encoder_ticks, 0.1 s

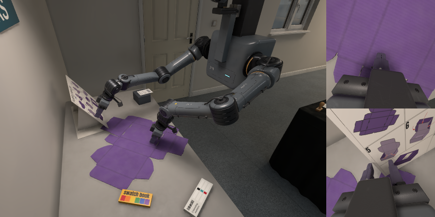R joints 54 8 -23 49 -19 -70 52, 787 -238 141, 52 -17 -84, -32 -95 -1, 42. L joints 76 19 -105 87 -49 -23 115, 532 9 19, 31 -22 -92, -59 -80 0, 0. Torso joints 409. Base. Camera 825 726 760, -38 -75 -55, -90 44 2
2661,2144,1788,2611,1837,1257,2635,42,2916,2264,853,3036,1489,1790,3354,0,409,0,0,2048

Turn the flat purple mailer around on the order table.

2684,2132,1771,2567,1860,1264,2639,42,2910,2262,849,3032,1491,1789,3352,5,408,0,0,2048
